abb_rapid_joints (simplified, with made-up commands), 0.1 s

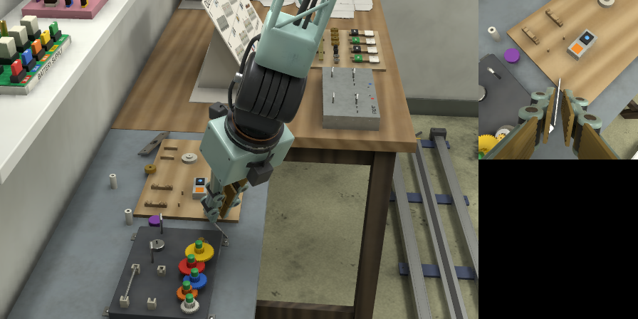R joints -3 31 132 -88 21 138, 683 -83 53, 29 -34 -89, -77 -64 0, 12. Torso joints 28. Base. Camera 542 870 759, 9 -84 -53, -99 -10 0
MoveAbsJ [-3.4,31.0,131.7,-88.3,21.2,138.4], v10, fine, tool0;
g_MoveTo 12.0;
Set_torso [28.0];
Set_base [0.0,0.0,0.0];

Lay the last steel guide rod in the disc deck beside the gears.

MoveAbsJ [-3.4,31.3,131.7,-89.0,21.2,139.1], v30, fine, tool0;
Set_base [0.0,-0.1,0.0];
